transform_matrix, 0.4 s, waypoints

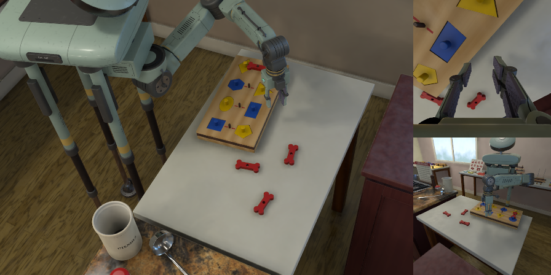R 667 17 99, 0 0 -100, 84 54 0, 40. Base. Camera 850 -1255 1501, -22 59 -78, 97 22 -10
matrix: -0.536 0.844 -0.001 0.667 0.844 0.536 0.005 0.017 0.005 0.002 -1.000 0.099; gripper: 0.040
base: 0.000 0.000 0.000

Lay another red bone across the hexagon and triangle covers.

matrix: -0.065 0.998 0.006 0.725 0.998 0.065 0.003 -0.104 0.002 0.006 -1.000 0.072
